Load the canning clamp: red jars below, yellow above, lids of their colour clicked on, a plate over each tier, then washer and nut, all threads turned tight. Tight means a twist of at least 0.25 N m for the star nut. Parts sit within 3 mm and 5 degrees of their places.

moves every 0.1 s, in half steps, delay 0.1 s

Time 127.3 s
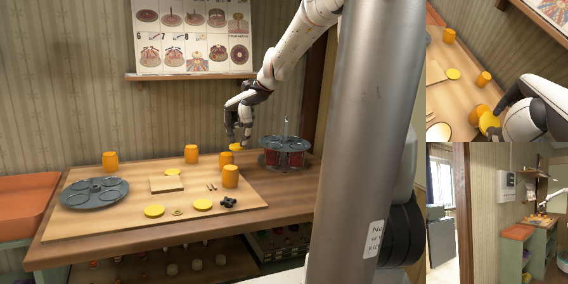C519 R518582486499600499438501579014t521543677i521591679m509564589r486561579l469560572e552480369

R474530510t502517496i503483495
R491528502t502518495i503481494
R502524499t502520494i503479494
R502520499t502515496i502485496
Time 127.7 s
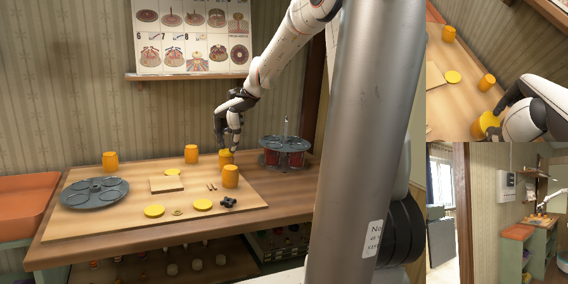C519 R513589489500600499438501579014t521543677i522591679m509564589r486561579l469560572e551482373

R503522497t501513497i501488497
R503528497t502516496i502486496
R502530496t502518495i502484495
R502530496t502520495i503482495
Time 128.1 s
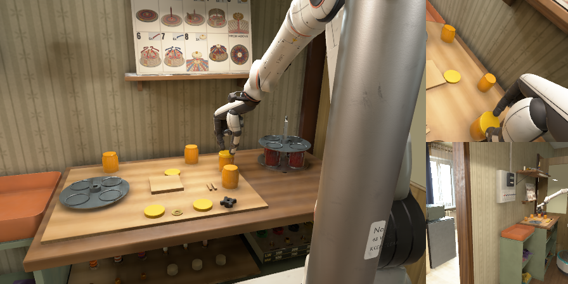C519 R513589489500600501439499579014t521542677i522590679m509564589r486561579l469560572e551482373

Rt502522494i503481494
Rt502524493i503479493
hold
R503522497
R503510497
R503502497
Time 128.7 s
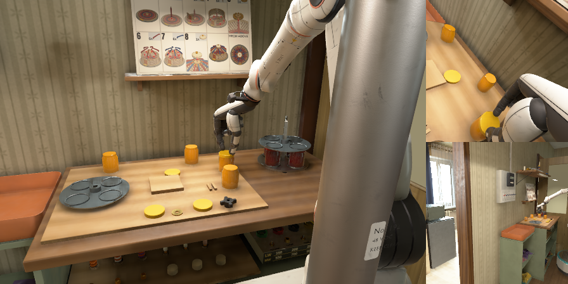C519 R513589489500600500439500579014t520542677i521591678m509564589r486561579l469560572e551482373

R503494497
R507482496
R513464499t502518496i502484496
R530450503t502520495i503482495
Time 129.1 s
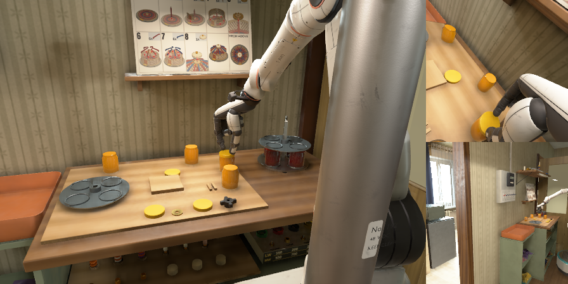C519 R513587489500600500439500579014t520542677i521591678m509564589r486561579l469560572e551481372

R555440505500496500500t502521494i503480494
R575434507500494500500t503522493i504478493
R584430509500494500500
R590434509
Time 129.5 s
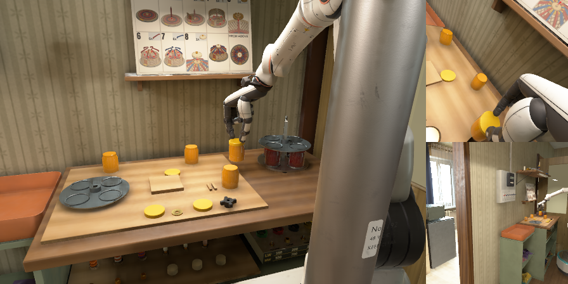C519 R526574490500600501436499577014t521543677i522591679m509564589r486561579l469560572e555480369

R594442508499496498500
R599450510499496498500
R604464510497496500500
R608474512498496501500
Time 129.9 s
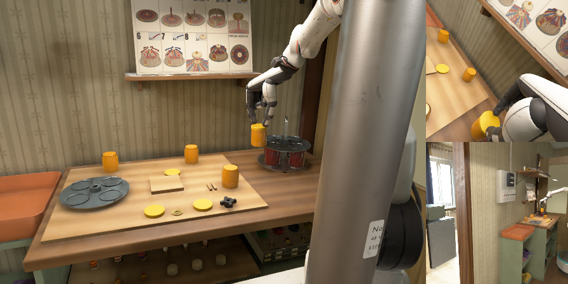C519 R546563493500600501434499575013t521543677i522592679m509564589r486561579l469560572e560481371

R605478514500496500500
R603478521
R603478530
R592484547499504498500
